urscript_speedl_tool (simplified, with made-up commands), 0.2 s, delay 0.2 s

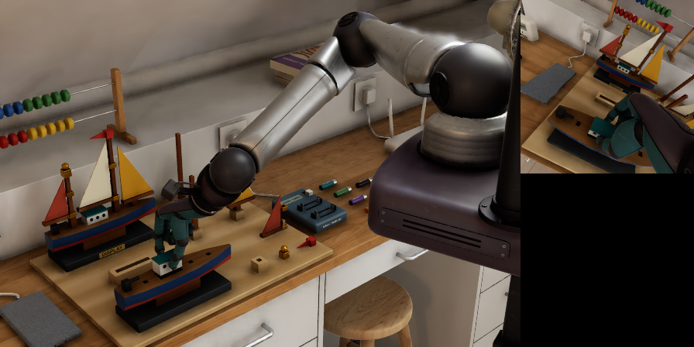R -177 779 1224, -20 97 -17, -65 0 76, 11, tips 15 27 124, 15 63 126, 6 44 72, -10 41 64, -22 39 58. Base. Camera 891, 0 45 90, 100 1 0

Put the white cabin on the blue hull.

speedl(in_tool([-0.005, -0.004, 0.015, 0.00, 0.00, 0.00]), a=5)
rq_move(235)
set_thumb([0.000, 0.000, 0.000])
set_index([0.000, 0.000, 0.000])
set_middle([0.000, 0.000, 0.000])
set_ring([0.000, 0.000, 0.000])
set_little([0.000, 0.000, 0.000])
set_base([0.000, 0.000, 0.00])
